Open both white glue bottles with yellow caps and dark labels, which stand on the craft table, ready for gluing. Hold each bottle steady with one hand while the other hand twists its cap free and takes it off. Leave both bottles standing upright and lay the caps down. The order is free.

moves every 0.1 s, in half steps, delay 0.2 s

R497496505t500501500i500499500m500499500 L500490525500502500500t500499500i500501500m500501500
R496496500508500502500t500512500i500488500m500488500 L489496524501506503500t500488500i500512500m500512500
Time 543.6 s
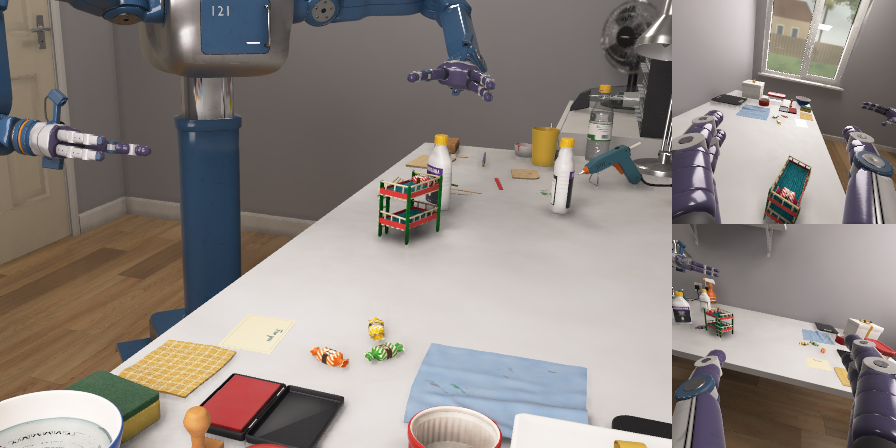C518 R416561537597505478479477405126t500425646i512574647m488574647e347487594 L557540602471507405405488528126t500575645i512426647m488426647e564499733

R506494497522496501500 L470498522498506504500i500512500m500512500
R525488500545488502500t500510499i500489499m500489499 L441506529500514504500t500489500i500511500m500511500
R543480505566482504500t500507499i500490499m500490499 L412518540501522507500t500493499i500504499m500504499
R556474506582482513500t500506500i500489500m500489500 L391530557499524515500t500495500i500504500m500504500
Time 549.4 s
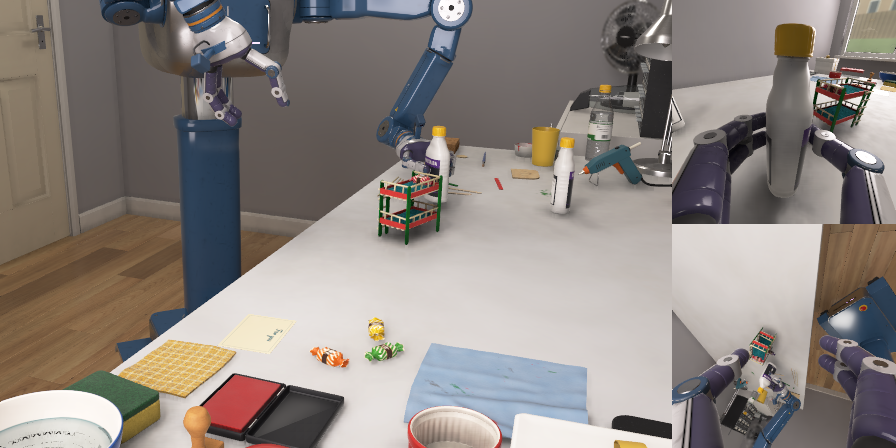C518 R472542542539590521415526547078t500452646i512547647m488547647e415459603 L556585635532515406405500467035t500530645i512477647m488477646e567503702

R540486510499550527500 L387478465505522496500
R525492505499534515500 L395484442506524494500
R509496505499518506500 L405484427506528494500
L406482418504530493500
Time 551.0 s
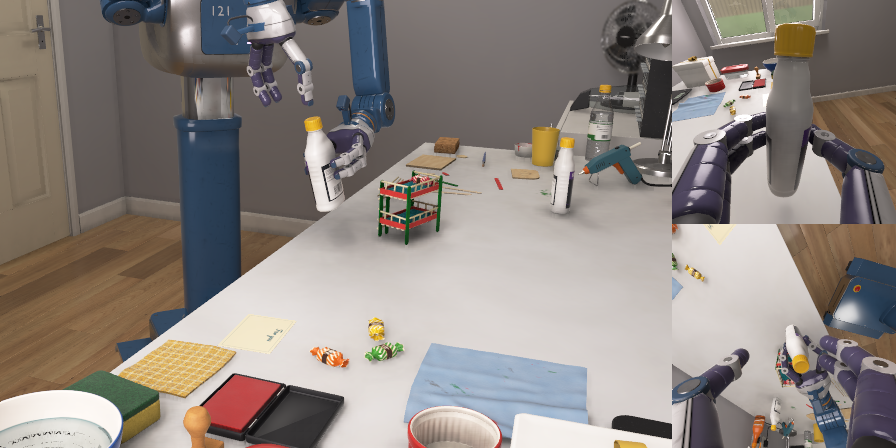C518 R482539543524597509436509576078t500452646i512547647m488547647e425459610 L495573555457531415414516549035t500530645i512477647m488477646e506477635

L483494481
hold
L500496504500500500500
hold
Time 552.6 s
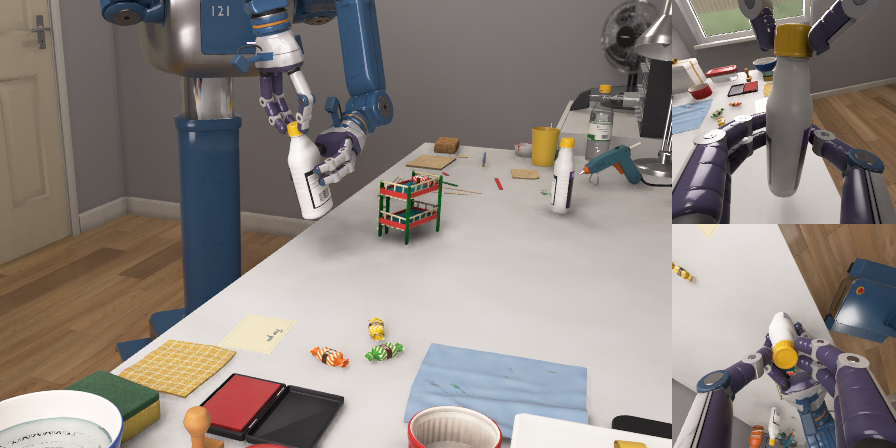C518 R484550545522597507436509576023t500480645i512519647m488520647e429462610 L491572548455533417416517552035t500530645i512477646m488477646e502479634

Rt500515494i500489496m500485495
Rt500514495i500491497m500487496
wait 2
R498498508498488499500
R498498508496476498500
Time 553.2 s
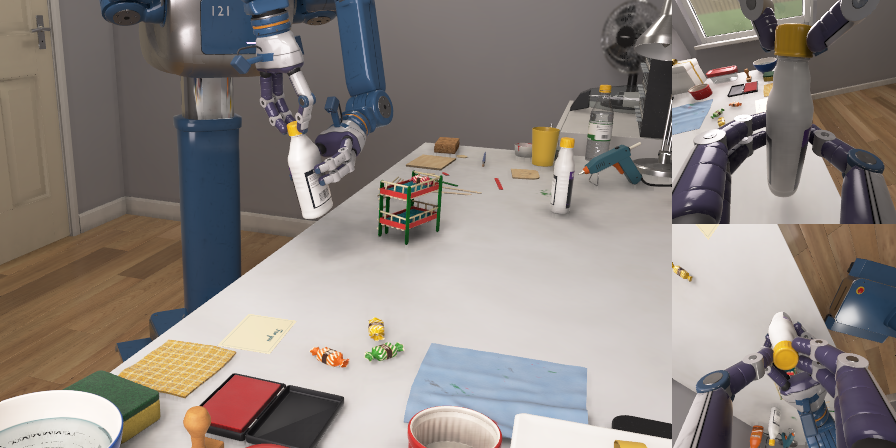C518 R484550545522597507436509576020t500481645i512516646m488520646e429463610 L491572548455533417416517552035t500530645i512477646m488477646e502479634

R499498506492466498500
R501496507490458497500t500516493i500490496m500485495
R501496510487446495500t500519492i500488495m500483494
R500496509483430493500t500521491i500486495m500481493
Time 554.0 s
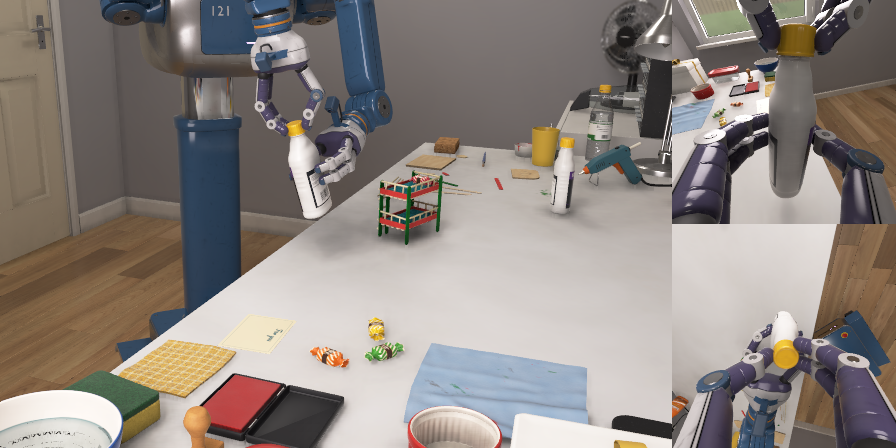C518 R485550545522597507402522504019t500482645i512518646m488518646e429463610 L492572548456533416416517551035t500531646i512479646m488479645e502479634

R500496512474386490500
R500496512474384490500
R498496512475384491500 L495496504500502500500
R498496512475386491500
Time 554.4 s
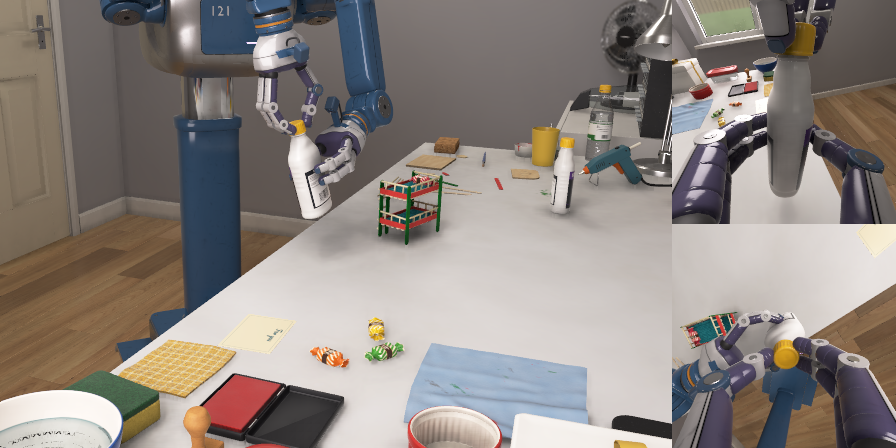C518 R485550546522597507433520429020t500482645i512518646m488519646e430462610 L491572548455533417416517552035t500530646i512478646m488478646e502479634

R496496511474384490500
R496496511474386490500
R496496511475386491500
R497496510475386491500
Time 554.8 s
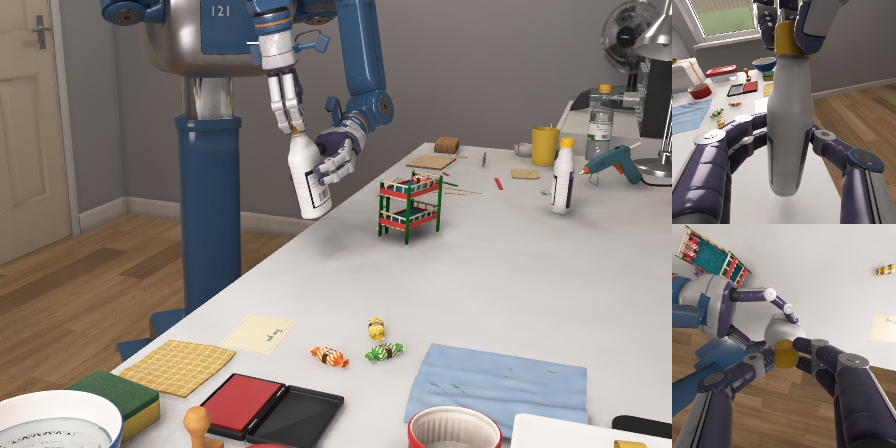C518 R485550546522597507508505400020t500482645i512517646m488519646e430462611 L491572548455533417416516552035t500530646i512478646m488478646e502479634

R495498509475384491500
R495498509475386491500
R493498508474386493500
R493496508474388493500
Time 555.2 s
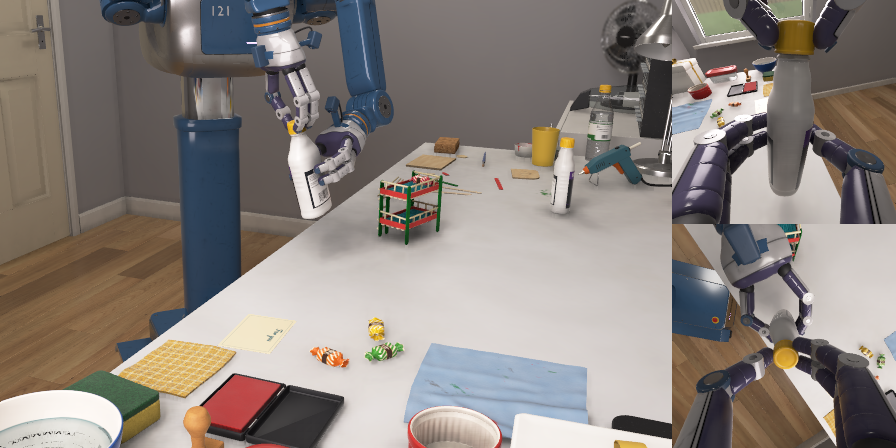C518 R484550547522597508577487438020t500481645i512517646m488519646e429461611 L491572548455533417416516552035t500530646i512478646m488478646e502479634

R493496508474384490500
R494498506474384490500
R495498504474386493500
R497498505474384493500
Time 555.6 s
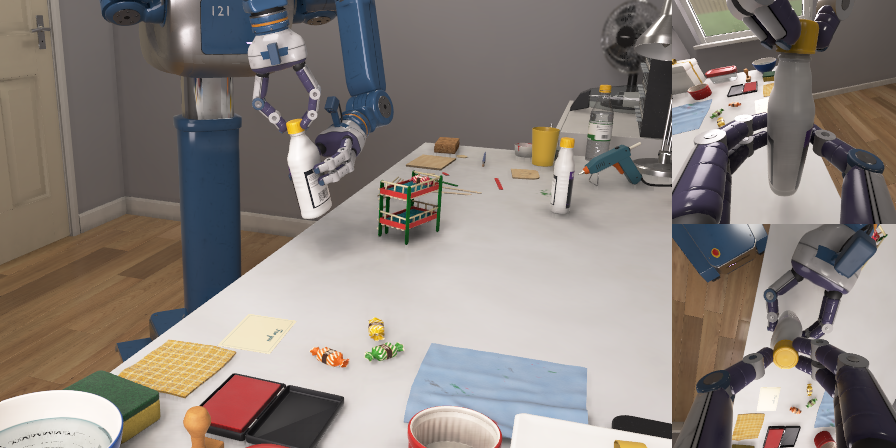C518 R484550546523597507596476515020t500481645i512517646m488519646e429461611 L491572548455533417416517552035t500530646i512478646m488478646e502479634

R497496505474386493500
R497496505475388491500
R497492505477398492500
R497490505479408493500
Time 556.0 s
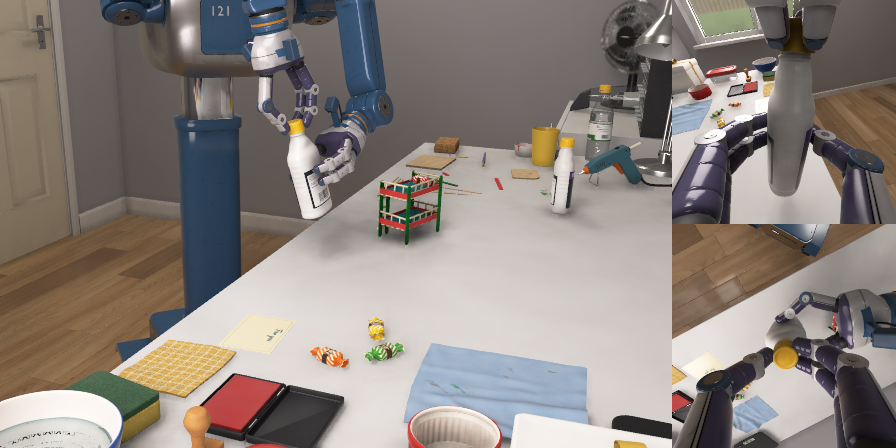C518 R484550546522597508552481583020t500481645i512517646m488519646e429462610 L491572548455533417416517552035t500530646i512478646m488478646e502479634

R497486505487444495500
R494482506
R495486509498496499500t500518492i500487495m500485494
R497492510t500514495i500490497m500488496
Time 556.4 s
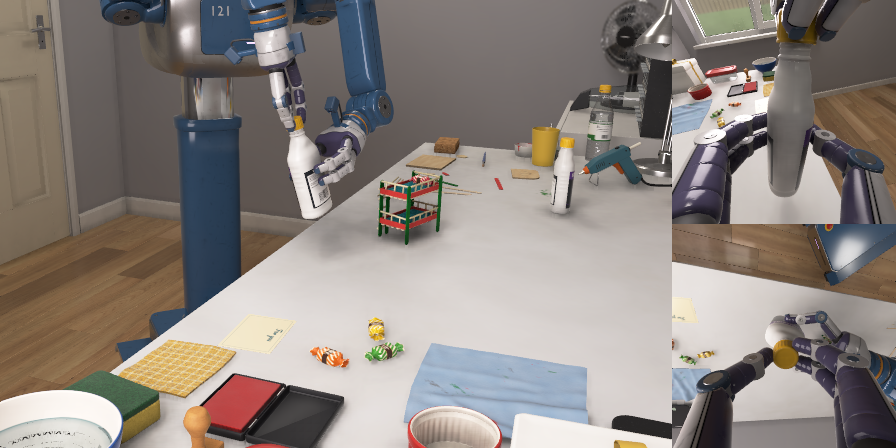C518 R483548545522597508512489599020t500481645i512517646m488519646e428461610 L491572548455533417416517552035t500530646i512478646m488478646e502479634

hold
hold
R496488507t500514494
R493478508 L500498509
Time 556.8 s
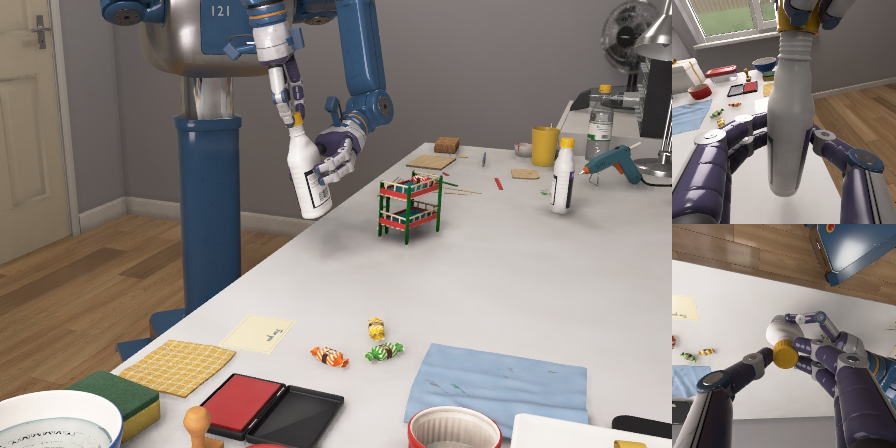C518 R483547545522597507512490599020t500481645i512517646m488519646e428461610 L491572548455533417416517552035t500530646i512478646m488478646e502479634

R492472507 L511498522
R492476507 L523500542500498500500
R495492504500502500500 L536504577499492502500
R496514503501506503500 L541510609497484505500
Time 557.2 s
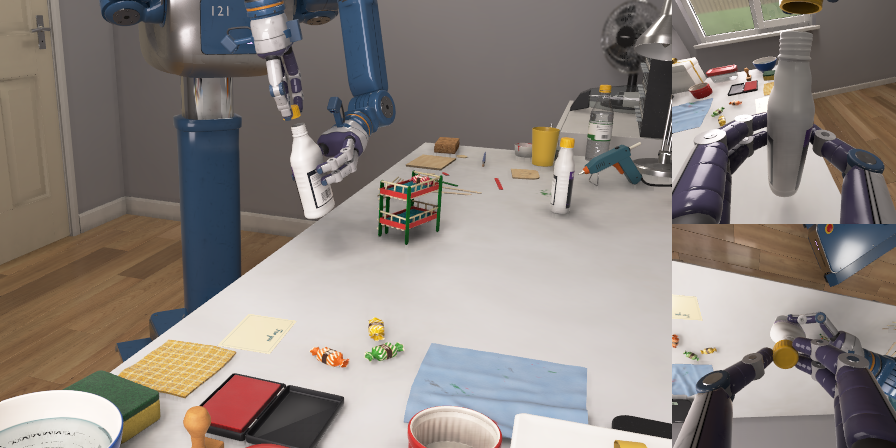C518 R482543545522597507512490599020t500481645i512517646m488519646e427459611 L494573552455533417416517552035t500530646i512478646m488478646e505478635

R496542498498514504500 L526512631494476506500
R495558493494522506500 L512512641493470508500
R493568492490530506500 L519512640493464508500
R494570490487534507500t500517493i500488495m500486495 L538512635492462510500
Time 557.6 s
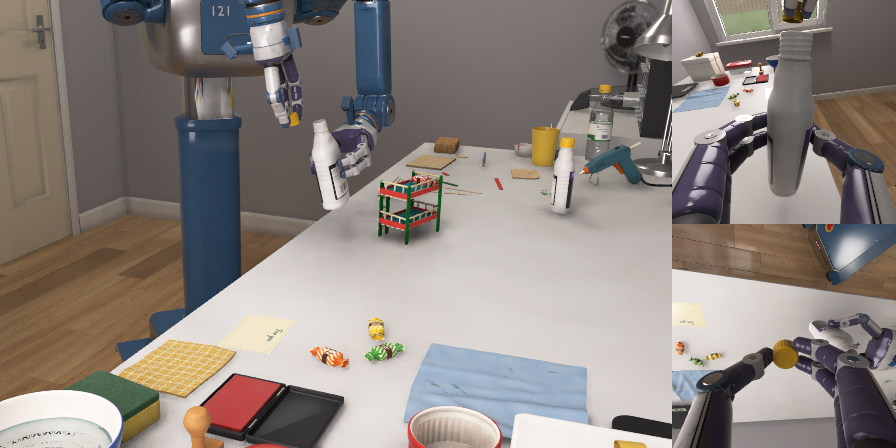C518 R481550543520598504522491597020t500481645i512517646m488519646e428462609 L501575576468529410408515537035t500530646i512478646m488478646e513476638

R498574492485536506500t500515494i500489496m500487496 L559514630492460510500
R498572492485536503500t500518493i500487495m500485495 L572516626492458510500
R498572492482538499500t500520492i500486495m500484494 L581518622492458510500
R496574491484538496500t500521490i500485494m500483493 L583516619492458510500
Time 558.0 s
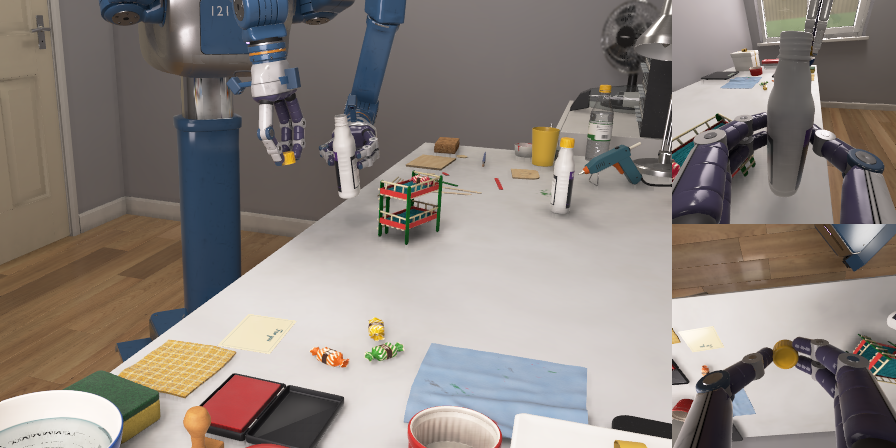C518 R481566539515598491546501589020t500481645i512517646m488519646e432467609 L512577602493524403401510509035t500530646i512478646m488478646e531486644

R495570493486534492500 L584514608492462510500
R495572493487532491500 L587514600493468508500
R495574493488530489500 L591512589494472506500
R494574494492528486500 L589508574495476504500
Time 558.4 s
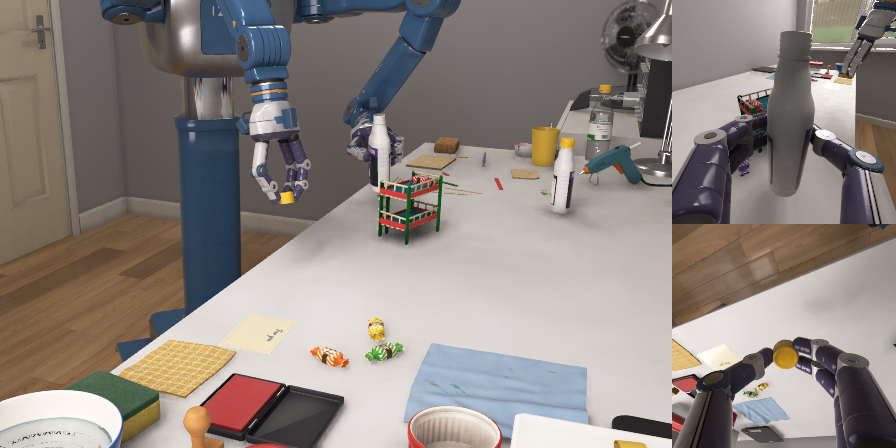C518 R480582535515596477567507574020t500482645i512517646m488519646e434474607 L530580624519520404402503482035t500530646i512478646m488478646e556500668

R494570494496522486500 L589504554496482503500
R492568493500518488500 L591506538499488502500
R493558496502510492500 L586518522499494502500
R496544503501504494500 L577534513m500519494
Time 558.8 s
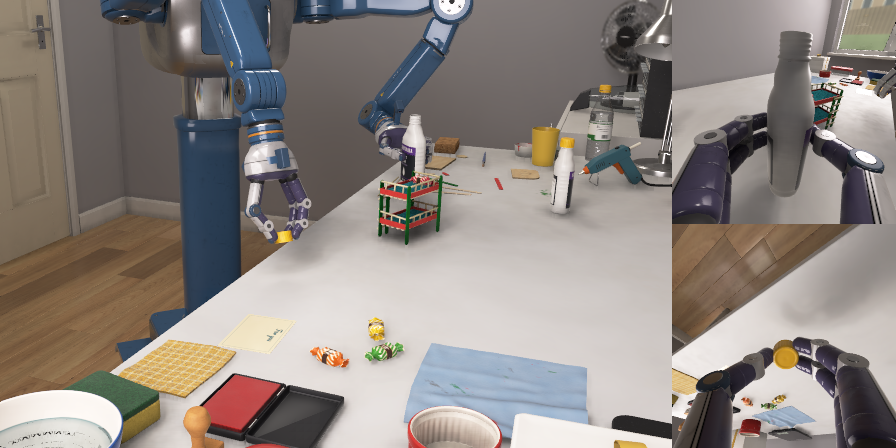C518 R479597532518594472579503561020t500482645i512517646m488519646e434485602 L549583635531518407405500468035t500530646i512478646m488478646e568502703

R498530504502502496500t500518493i500486495m500484494 L547544505
R498522504t500513495i500490497m500487496 L515544501
R498512504 L497532501
R496504507 L495516502
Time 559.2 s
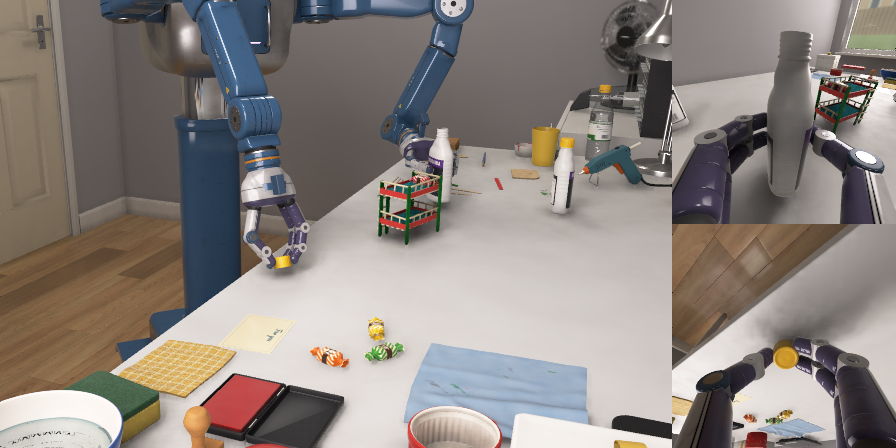C518 R479605532519594473581501559020t500481645i512517646m488519646e433492600 L560592636531517407405500468035t500530646i512478646m488478646e567505697

Rt500515494i500489496m500486495 L497504505
Rt500517493i500487495m500484494
Rt500519491i500485494m500483493
R499500506501500498500t500520491m500482493
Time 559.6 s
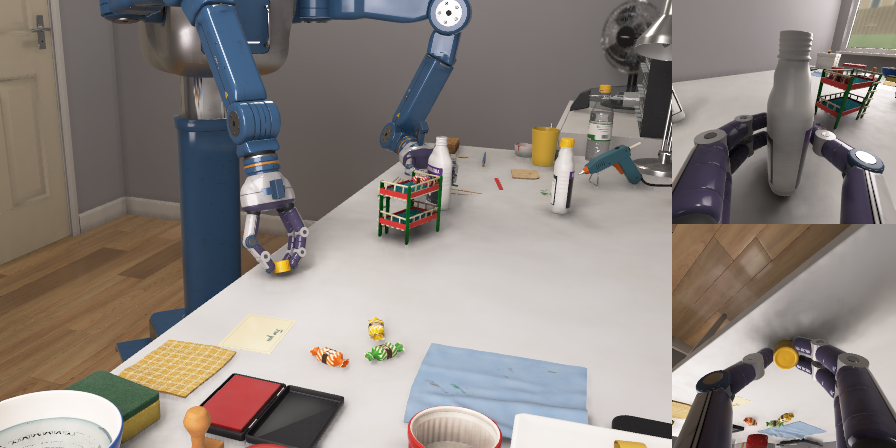C518 R479606532519594472581501559020t500481645i512517646m488519646e433493600 L559594636532517407405500468035t500530646i512478646m488478646e565508690

Ri500485494
R501498507
Rt500515494i500488496m500486495 Lt500476492i500518494
Rt500505499i500496499m500495499 Lt500488496i500506498m500507498
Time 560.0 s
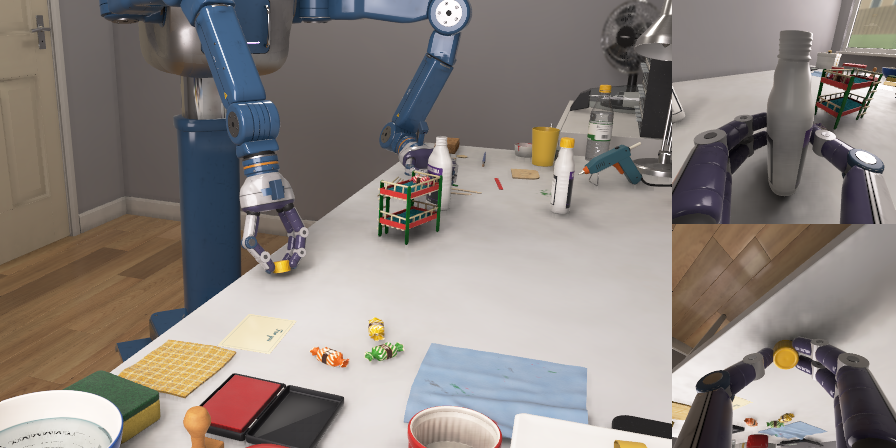C518 R479606532520594472581500558020t500482645i512517646m488519646e433493600 L559594636532517407405500467035t500530645i512478646m488478646e565508690

Rt500499500i500501500m500501500 L500502504t500511501i500483502m500483502
Rt500497500i500503500m500503500 Lt500528500i500467500m500467500
Rt500496500i500505500m500505500 Lt500530500i500467500m500466500
Rt500492500i500510501m500508500 Lt500521499i500477498m500477498
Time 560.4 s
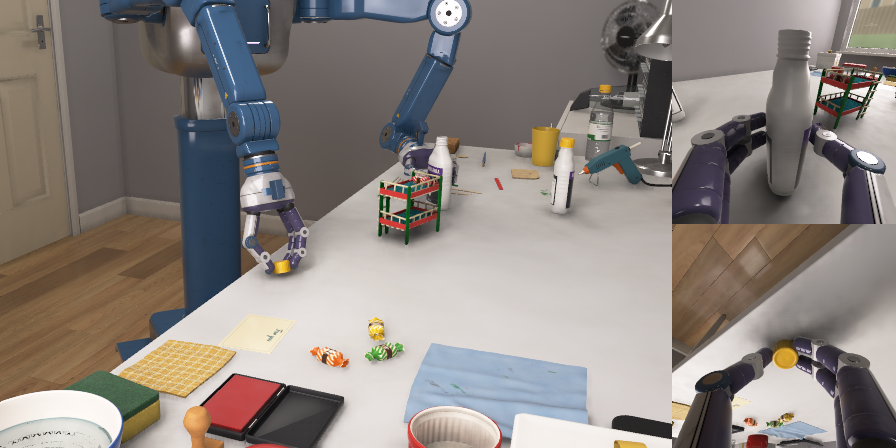C518 R479606532520594473581500558024t500479645i512519646m488521646e433493600 L559594636532517407405500467058t500540646i512465648m488464648e565508690

Rt500492500i500512501 Lt500508499i500490499
Rt500495500i500512501m500504500 Lm500497499
Ri500509501 Lt500499500
Ri500506501
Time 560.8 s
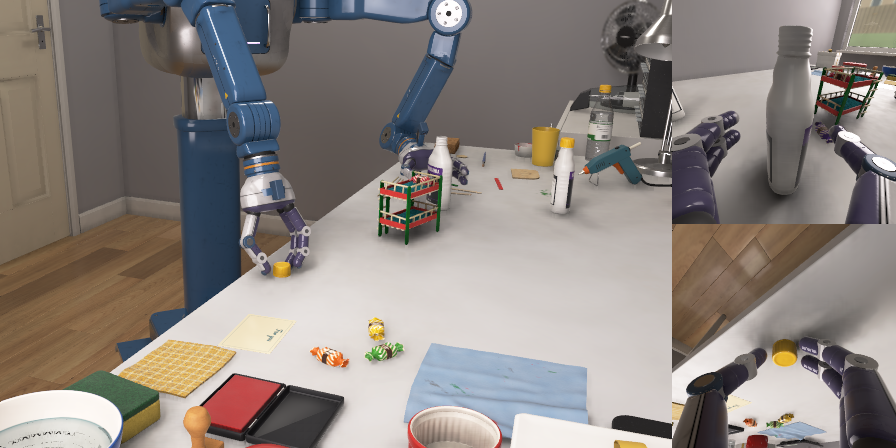C518 R479606532520594473581500558040t500471645i512528646m488528646e433493600 L559594636532517407405500467101t500560645i512442647m488442647e565508690

hold
hold
Ri500503501
Ri500502501 Lt500501500
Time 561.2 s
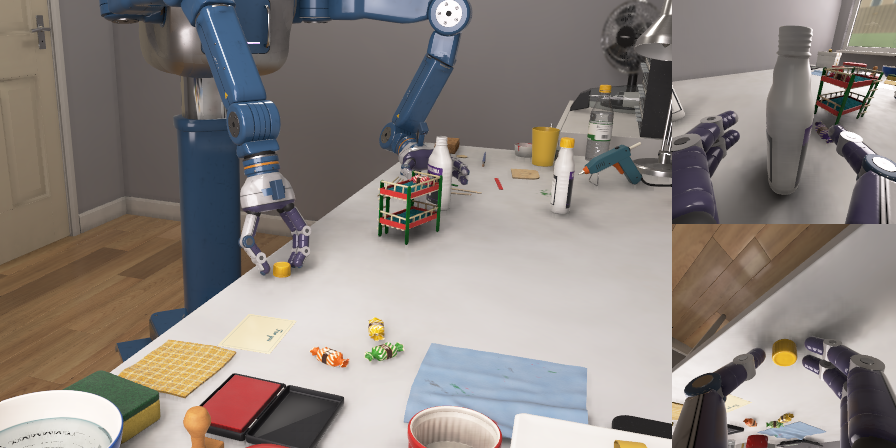C518 R479606532520594473581500558042t500471645i512531646m488528646e433493600 L559594636532517407405500467100t500559646i512442647m488442647e565508690

hold
Ri500501501
R499498506 L500496504
R495492509i500500501 L496492511500496504500
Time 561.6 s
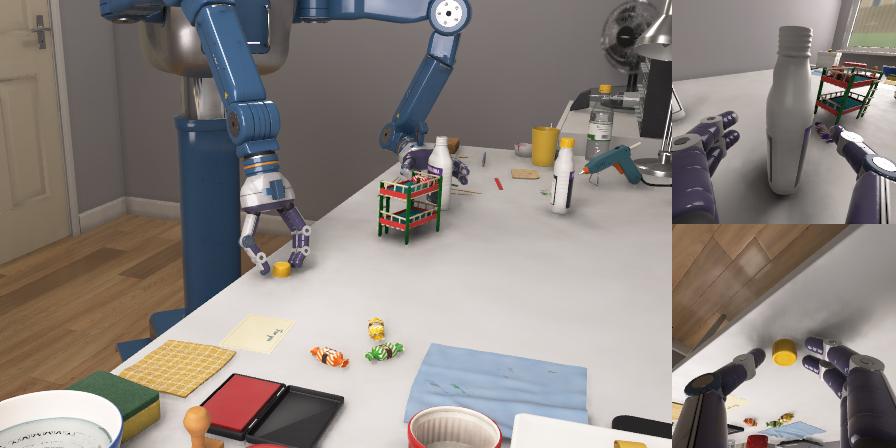C518 R479606532520594473581500558042t500471645i512530646m488528647e433493600 L559594636532517407405500467101t500560646i512442647m488442647e565508690

R493480512500504500500 L491486525497490510500
R496456516506526497500i500498500 L484470550495478522500
R497436519514550492500i500497499 L479452568491466534500
R497428521519576486500 L482420561475460541500
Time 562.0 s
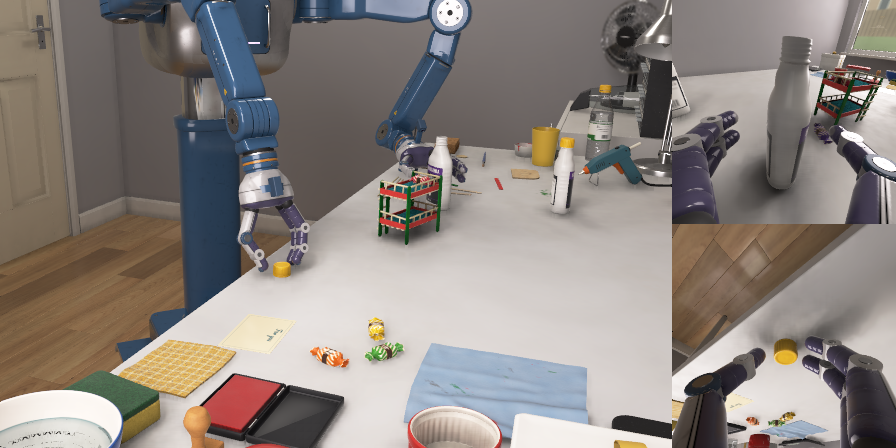C518 R478603533518594473585498552042t500471645i512530647m488528646e433489601 L558592640538519409409492460101t500560646i512442647m488442646e567507696

R500432521522594480500 L492394535460460540500
R500440516524604477500 L507380495450474529500
R502446513524606477500 L523380462446490516500
R502452513526606478500 L542384445444504501500
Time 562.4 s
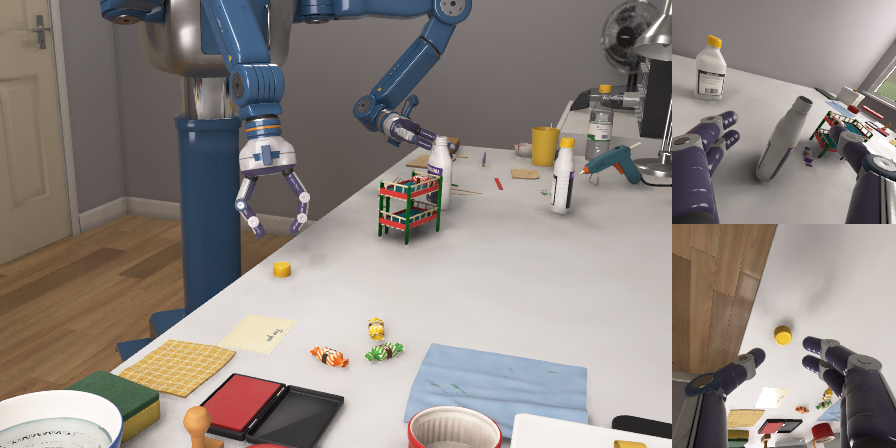C518 R478589536515596477598483491040t500471645i512528646m488528646e434478605 L556573646557511418428458445101t500560646i512442647m488442646e567504718

R502452513525606479500 L557392442448512490500
R502454513525606479500 L580400450454514479500
R502454513524606481500 L599412461463514473500
R502456513523604483500 L618428476472512468500
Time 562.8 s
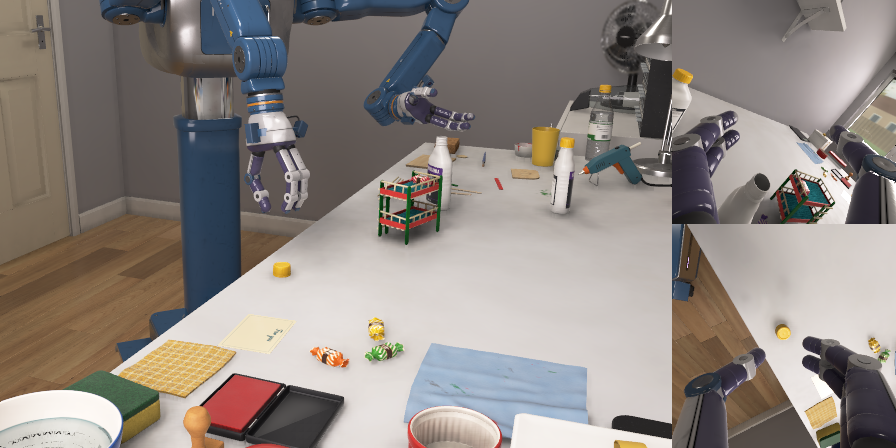C518 R478580537513598483561478424040t500471645i512528646m488528646e433473607 L566552633552479417424444466101t500560646i512442647m488442646e567500721

R502456513523606483500 L631440490483510465500
R502458513525606484500 L639454504495510463500
R502456513527606485500 L638468514506508464500
R501456514527604488500 L636484527518506467500
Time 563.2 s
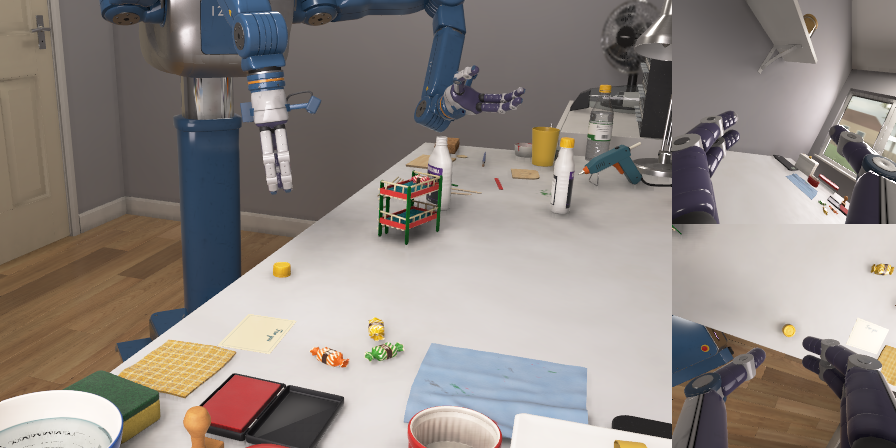C518 R479571538514598489488490401040t500471645i512528646m488528646e432469608 L591541628537457418410461480101t500560646i512442647m488442646e566499725

R500456512526606489500 L631500535526506469500
R502456513528606490500 L614526554533504477500
R502456513528606490500 L588550564538502489500
R502454513529604493500 L554574575538500502500
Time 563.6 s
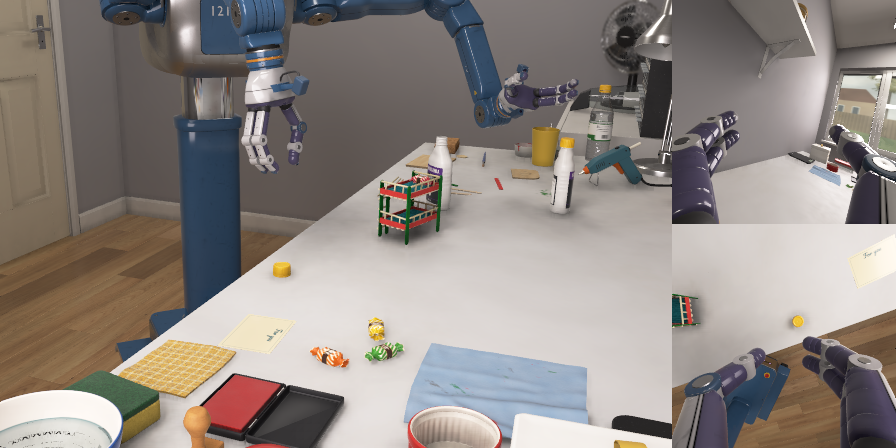C518 R479562540516599496423510436040t500471645i512528646m488528646e430466608 L617544634524464410403483481101t500560646i512442647m488442646e567499722

R501450514530604496500 L525588580535502510500
R501450514531604497500 L504600575538502514500
R504448514530604498500 L497604564541504509500
R503442515530602498500 L497606544549512497500
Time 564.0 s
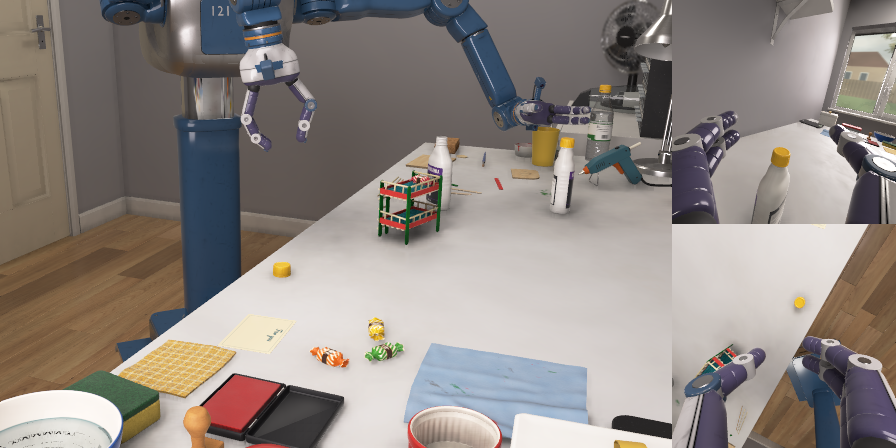C518 R480553541520598503402519509040t500471645i512528646m488528646e428463608 L625564648523490403404484479101t500560646i512442647m488442646e567504723

R502440517530592500500 L498600520553520486500
R500452516522568501500 L498572499541520484500
R499466513515546501500 L500544488528516486500
R498484512509522500500 L499516490
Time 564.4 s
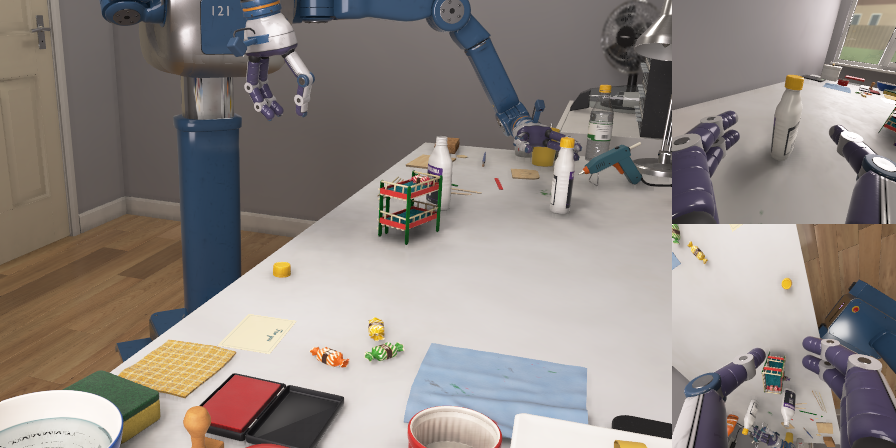C518 R482541543524597508428512568040t500471645i512528646m488528646e426459609 L625586653512520403401496487101t500560646i512442647m488442646e567509713

L496500498506502497500
R497498510500500500500
hold
hold
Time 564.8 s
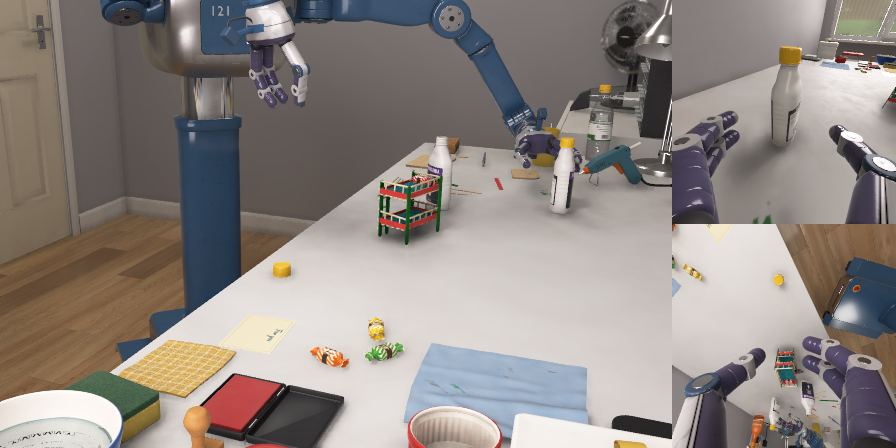C518 R481539543524597509435509576040t500471645i512528646m488528646e425459610 L625589652509526404400500490101t500560646i512442647m488442646e567510711

hold
hold
L498492504
L499492502
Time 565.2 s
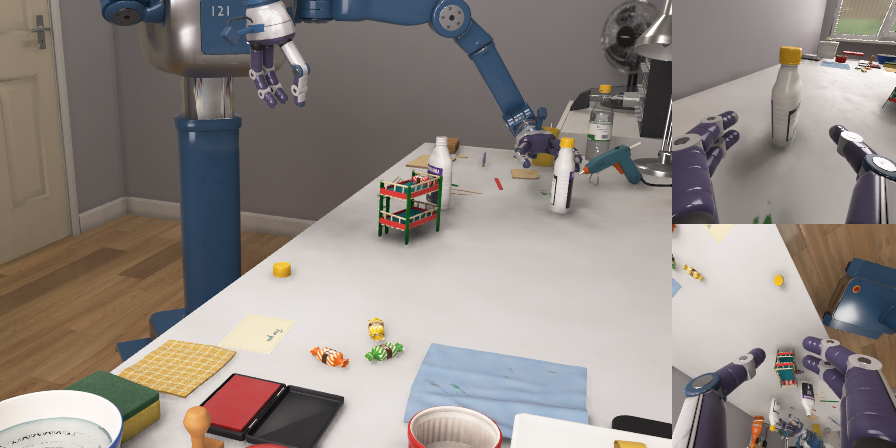C518 R482539543524597509435509576040t500471645i512528646m488528646e425459610 L625589652509526404400500490101t500560646i512442647m488442646e567510711

hold
hold
hold
Rt500488500i500512500m500512500 L496496491t500488500i500512500m500512500
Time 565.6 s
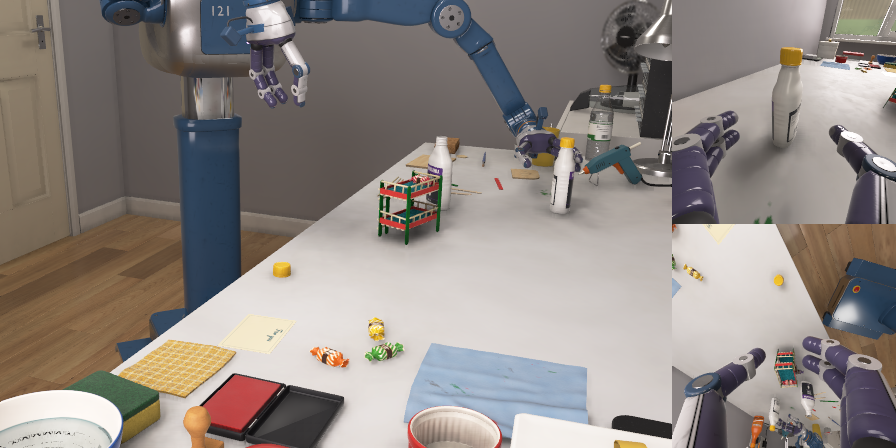C518 R482539543524597509435509576040t500471645i512528646m488528646e425459610 L625589651509526404400500490101t500560646i512442647m488442646e567510711

Rt500481500i500519500m500519500 L495500477
L496506454t500489500i500512500m500512500
Ri500510500 L498512437i500512500m500512500
L500514434t500496500i500512500m500512500
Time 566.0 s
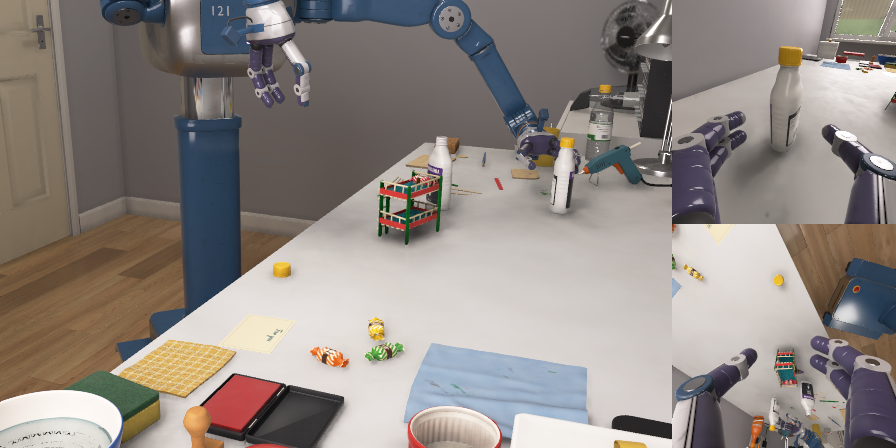C518 R481539543524597509435509576071t500455646i512543647m488543647e425459610 L625590646509526404400500490079t500549646i512453647m488453646e567512706

L499512444t500496500i500512500m500512500
L497504464t500493500i500512500m500512500
L498498483t500491500i500512500m500512500
L496496498t500489500i500512500m500512500
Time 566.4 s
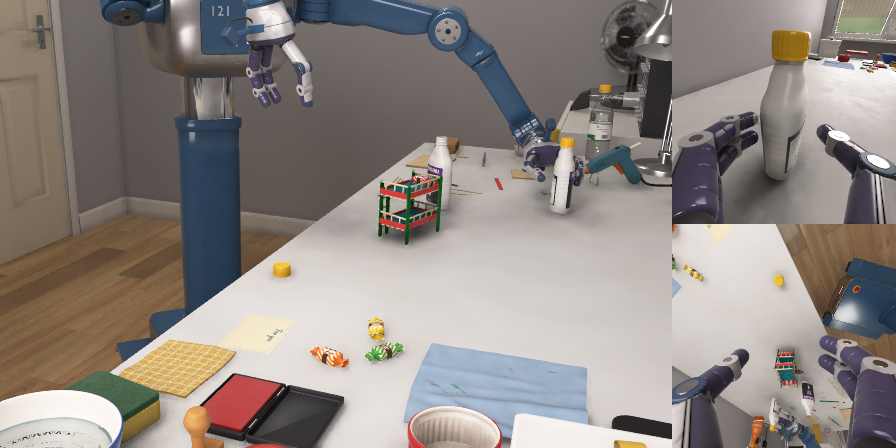C518 R482539543524597509435509576078t500452645i512547647m488547647e425459610 L626593634509526404400500491060t500544646i512467647m488467647e565517697

Lt500488500i500506500m500505500
Lt500488500i500505500m500498500
Lt500497500i500501500m500501500
Lt500493498i500509498m500510498
